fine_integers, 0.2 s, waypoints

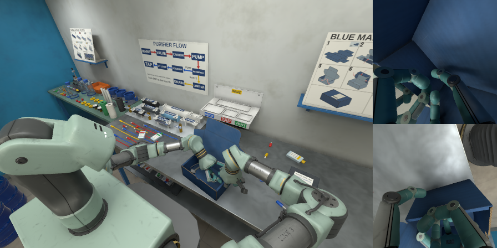R 497 -101 55, 14 8 -99, -48 88 1, 44, tips 0 -28 140, -19 -8 94, -34 23 145. L 510 -51 30, -15 -75 -65, 23 61 -76, 10, tips 0 0 146, 17 -9 109, -17 -9 108. Base. Camera 22 -254 784, 63 50 -59, 57 -82 -8
49737,-10110,5522,-7433,28910,682,4377,0,-2821,14004,-1852,-835,9436,-3404,2306,14520,50962,-5099,3050,-4337,-27841,12984,975,0,-5,14639,1675,-933,10850,-1703,-928,10838,0,0,0

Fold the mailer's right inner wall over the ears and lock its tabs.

49754,-10034,5783,-7431,28905,667,4408,0,-2721,13904,-1752,-1135,9336,-3504,2206,14620,50991,-5122,3198,-4339,-27828,12967,977,0,-73,14639,1689,-937,10856,-1732,-926,10857,-6,4,-2
